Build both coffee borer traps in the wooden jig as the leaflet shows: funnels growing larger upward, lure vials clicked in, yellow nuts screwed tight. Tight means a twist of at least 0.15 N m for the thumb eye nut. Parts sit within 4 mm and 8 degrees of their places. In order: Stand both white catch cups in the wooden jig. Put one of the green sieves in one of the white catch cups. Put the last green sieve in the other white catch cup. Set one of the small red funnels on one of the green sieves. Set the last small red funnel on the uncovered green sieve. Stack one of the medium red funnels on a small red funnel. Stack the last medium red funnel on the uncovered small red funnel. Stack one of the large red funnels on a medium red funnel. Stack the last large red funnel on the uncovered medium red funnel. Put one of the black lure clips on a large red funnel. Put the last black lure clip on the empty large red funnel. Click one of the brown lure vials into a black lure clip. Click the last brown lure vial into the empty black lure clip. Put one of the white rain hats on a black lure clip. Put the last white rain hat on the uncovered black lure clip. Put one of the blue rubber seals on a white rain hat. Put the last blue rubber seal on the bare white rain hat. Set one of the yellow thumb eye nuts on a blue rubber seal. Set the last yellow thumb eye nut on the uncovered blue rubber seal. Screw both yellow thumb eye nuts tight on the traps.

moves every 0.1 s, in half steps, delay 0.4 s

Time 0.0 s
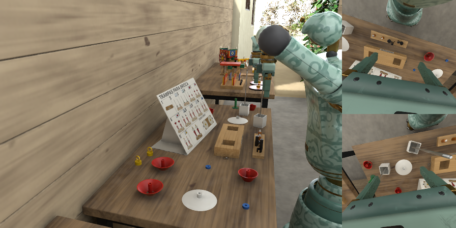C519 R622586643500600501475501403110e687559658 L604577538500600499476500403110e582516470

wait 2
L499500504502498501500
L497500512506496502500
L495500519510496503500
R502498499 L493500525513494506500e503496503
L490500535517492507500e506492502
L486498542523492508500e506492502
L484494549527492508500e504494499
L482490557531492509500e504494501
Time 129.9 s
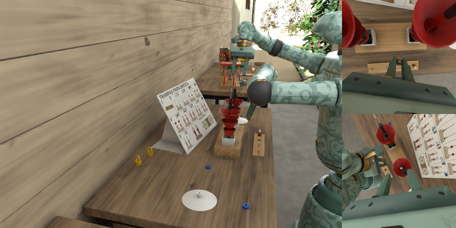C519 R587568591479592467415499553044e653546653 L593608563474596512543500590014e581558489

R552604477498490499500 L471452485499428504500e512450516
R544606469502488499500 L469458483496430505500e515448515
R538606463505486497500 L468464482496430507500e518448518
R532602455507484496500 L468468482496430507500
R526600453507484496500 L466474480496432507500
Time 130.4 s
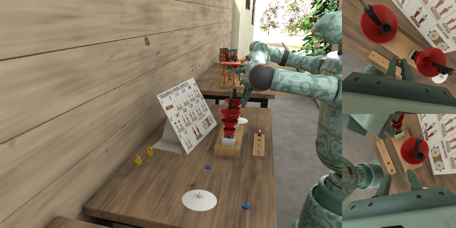C519 R605593593478589460412500547044e669562662 L585593560472596494478500598014e584546494

R517580461507486496500 L471482484494444507500e517470519
R512556472507490498500 L479488488495458505500e514478516
R508526486 L491492493497478503500e508488509
R504508495502498501500
hold
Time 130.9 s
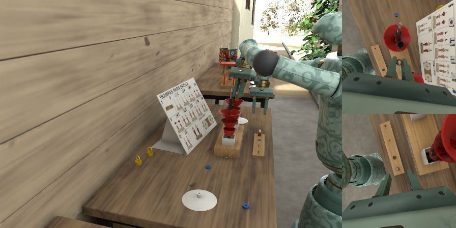C519 R613620582486592462406500535044e664573659 L576585556477594473425501566014e588536499

hold
hold
hold
hold
R499522498500500500486 L489504480
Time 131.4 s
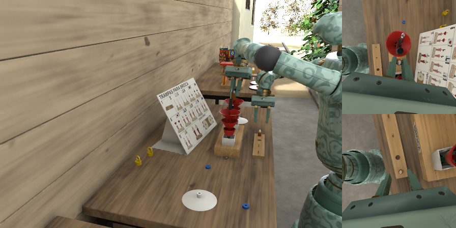C519 R614626580488593465405500531044e662575658 L574583555480593468416501555014e589534500

R497546495 L477510464
R498558491 L477512464
R498556493500502500500 L486510477
R499546496 L496510491
R499532496 L501512498
R501518496 L500512500
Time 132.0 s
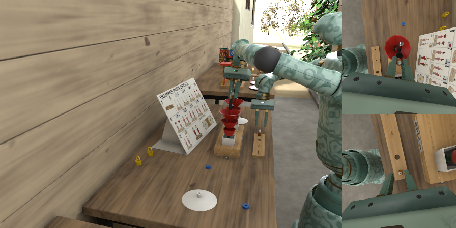C519 R614633579488593464405500531030e661579657 L570585550480593469417501555014e587535495

R501506498 L500512500
hold
L502502499
hold
R500498500500500500481
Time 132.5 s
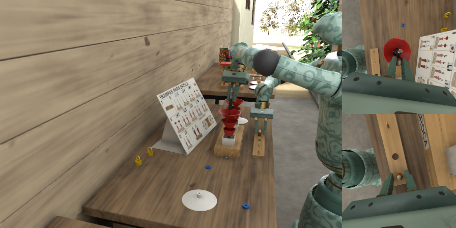C519 R613641578488593465405500532030e661583656 L570589549480593468417501555014e586537494

hold
hold
hold
hold
hold
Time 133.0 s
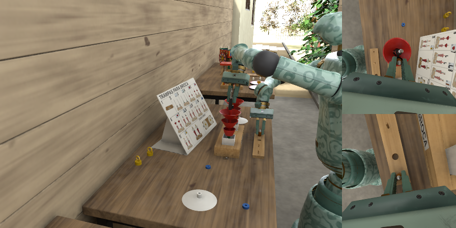C519 R613641578488593465405500532015e661583656 L570589549480593468416501555014e586538494

L500508500
L500514500
L502512499
L502506499
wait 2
L500500500500500500500
hold
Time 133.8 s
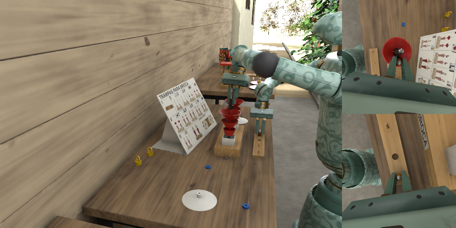C519 R613641578488593465405500532015e661583656 L570590549479592468416500555014e586539494

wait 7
L500498500500500500515
L500498500500500500511
hold
L502500499
hold
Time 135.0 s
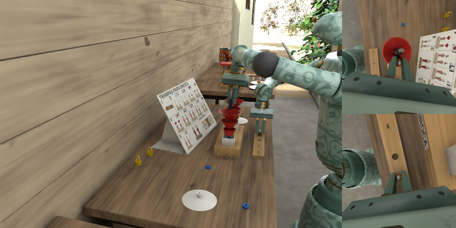C519 R613641578488593465405500532015e661583656 L570590549479592468416500555030e586538494

hold
hold
R502486499 L507480506
R502472499 L511460513502500499500
R502462501 L513442518
R501462502 L512436516
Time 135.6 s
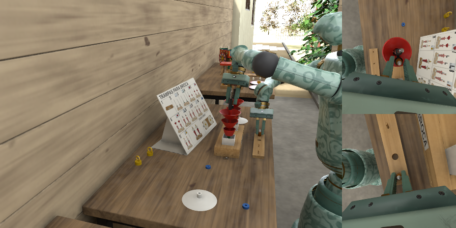C519 R613641578488593465405500532015e661583656 L570591549479592468416500555025e586538494

R502464509498498499500 L504428501502504499500
R505468518496498501500 L493424481505508495518
R504464530496498501500 L480436455508512494500
R499454539496498501500 L471460434508516494500
R492446541498498501500 L462492414508522494500
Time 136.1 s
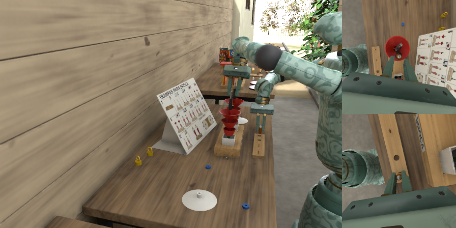C519 R613633579488593464405500532015e661579657 L572578552480593469417500555025e590529497

R485438539 L456520404505524495500
R478434533 L456544400504524495500
R473432528502500499500 L457558403503522497500
R471434523505500497500 L460566407501522498500
R468434518505500497500 L461570410501522498500
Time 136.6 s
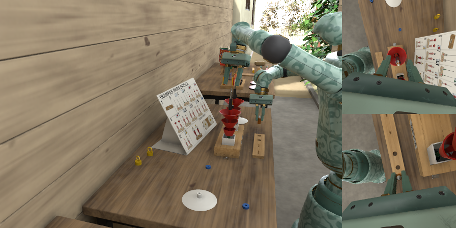C519 R613622588487591461405500530015e669572662 L565568537481596479426500567043e588526475

R463434514506500500500 L463574412501520498500
R461434512506502500500 L463576412500520500500
R460436509507502498500 L462578414500520500500
R456438508 L464578415498518499500
R452440507504502499500 L464578415498518501500
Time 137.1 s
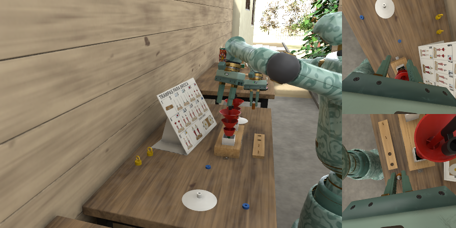C519 R605604594489592463405501530015e664563661 L554585512480597485441500581043e587539450

R452446507 L464578413499518502500
R456458508 L463576412499518502500
R462472510498500501500 L461574412499518502500
R470488512495500503500 L461572412499518502500
R478500510495500503500 L459568409499518502500
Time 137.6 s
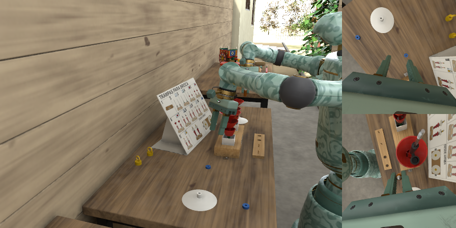C519 R594588597490594468405501532015e655553655 L544606491478597488456501590043e592552432

R490502507497500503500 L458558407499518502500
R497500503 L460550407500516500500
L466532422500512500500
L472516444499508502500
L483504470
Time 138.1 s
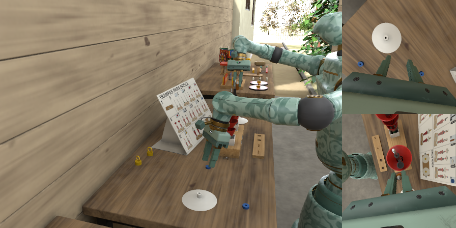C519 R585584599489593465405500532015e652552653 L533625468476597493472500596043e599561422

hold
hold
hold
hold
hold
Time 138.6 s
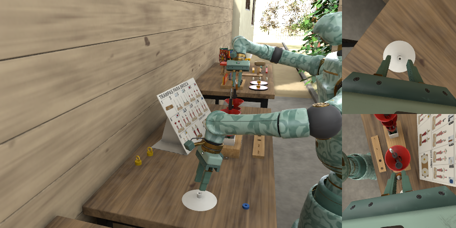C519 R585584600488593465405500532015e652552653 L526631453475597495480500598043e601563420

hold
R492502477 L503516505500500500492
R485506458 L504532509
R484510460 L502542509
R493510475 L501542504
R499510489 L499534502500502500500
R501510496 L499524502
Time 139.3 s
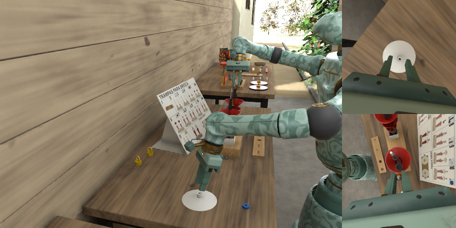C519 R583584595488593465405500532015e649552651 L526635454475597494480500598035e600565421

R500512500 L500512500500500500500
R500512500
R502508501
hold
hold
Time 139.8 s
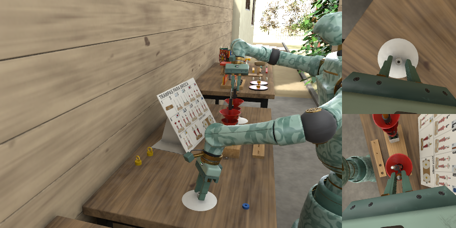C519 R582588592488593465405500532015e647554650 L526642455475597495480500598035e599568422

L501500498500500500478
hold
hold
hold
hold
hold
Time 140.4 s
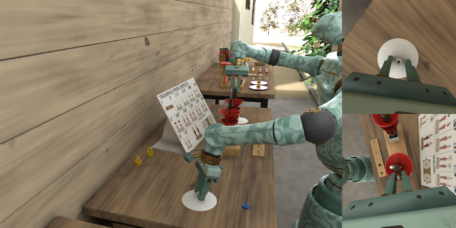C519 R582589592488593465405500532015e647555650 L526642454475597495480500598022e599568422

R500508500
R500514500
R500512500
hold
hold
R500502500500500500514
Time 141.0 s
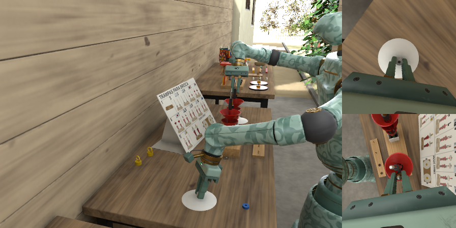C519 R582590592488593465405500532015e647556650 L526642454475597495480500598016e599568422

R500502500500500500511
hold
hold
R502498499
hold
hold
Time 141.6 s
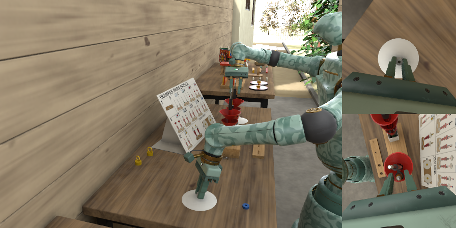C519 R582591592488593464405500532026e647556650 L526642454475597495480500598016e599568422

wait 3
R498500499
hold
R500500500
hold
hold
R502480507 L502478501
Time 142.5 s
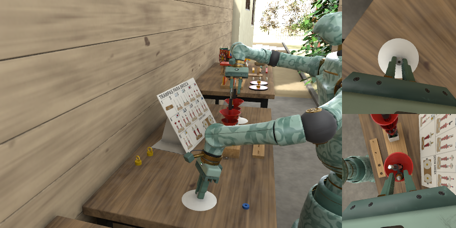C519 R582591592488593464405500532026e647556650 L526642454475597495480500598016e599568422

R506460514 L503454505
R509446519 L510434524500504500500
R510450522 L522430548500508500500
R510468524 L533426568500512500500
R511490528500500500518 L539422582500516500500
R518522540 L544418587500518500500
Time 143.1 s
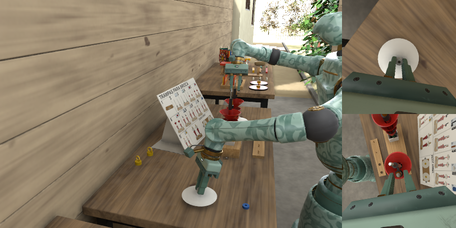C519 R583584595488593464405500532026e648552651 L527635456475597495481500598016e600565421

R522550554 L543416589501518498500e487462517
R526570563501502498500 L543416589501518498500e483458524
R526576568502502499500 L543414589500518500500
R528578570 L544414587502518501500
R526580570504502499500 L544412585502520501500
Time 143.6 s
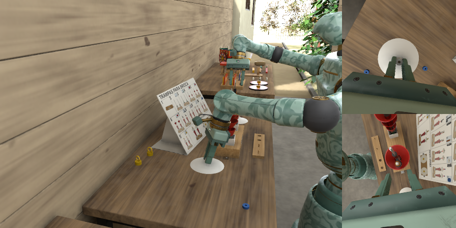C519 R586585604488593464405500532044e655553655 L537615476474596498495500600016e599557423

R525580572505502497500 L546412586501520498500
R523578573507502498500 L545412583501520498500
R525576574 L545412583501518498500
R525576574507500498500 L545412582502518501500
R525574572509500498500 L545414582500518500500
